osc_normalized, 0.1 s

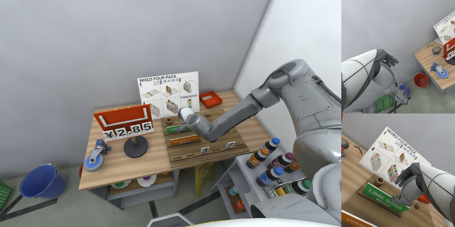R 619 -187 969, 28 0 -96, 96 1 28, 35, tips 14 25 134, 25 76 135, 6 77 135, -12 77 131. L 418 530 1414, 0 0 -100, -100 0 0, 104, tips 9 10 133, 25 -112 135, 7 -113 135, -11 -113 131. Base. Head -12 48. Camera 132 -15 1607, 65 -14 -75, -21 -98 0

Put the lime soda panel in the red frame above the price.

[0.016, -0.013, -0.054, -0.002, 0.008, -0.001, 0.32, 0.000, 0.000, 0.000, 0.000, 0.000, 0.000, 0.000, 0.000, 0.000, 0.000, 0.000, 0.000, 0.000, 0.000, 0.000, 0.000, 0.000, 0.000, -1.00, 0.000, 0.000, 0.000, 0.000, 0.000, 0.000, 0.000, 0.000, 0.000, 0.000, 0.000, 0.000, 0.000, 0.000, 0.000, 0.000, 0.000]
